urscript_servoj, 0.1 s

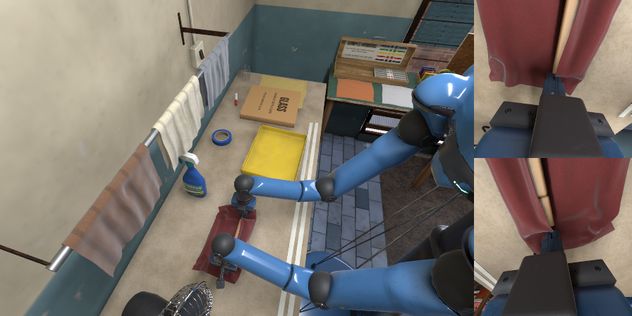R joints -15 26 78 0 -104 -73, 570 -84 859, 0 -1 -100, 100 -3 0, 2. L joints -7 25 80 0 -104 -85, 578 158 859, 0 0 -100, -100 3 0, 2. Torso joints 691. Base. Camera 449 448 1845, 18 -64 -75, -97 -26 -1
servoj([-0.2645, 0.4497, 1.3574, -0.0047, -1.8102, -1.2766]) # right
rq_move(250) # right
servoj([-0.1149, 0.4297, 1.3880, -0.0013, -1.8174, -1.4912]) # left
rq_move(250) # left
set_torso([0.691])
set_base([0.000, 0.000, 0.0000])

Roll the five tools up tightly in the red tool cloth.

servoj([-0.2626, 0.4496, 1.3629, -0.0048, -1.8152, -1.2786]) # right
rq_move(252) # right
servoj([-0.1129, 0.4307, 1.3917, -0.0014, -1.8221, -1.4931]) # left
rq_move(254) # left
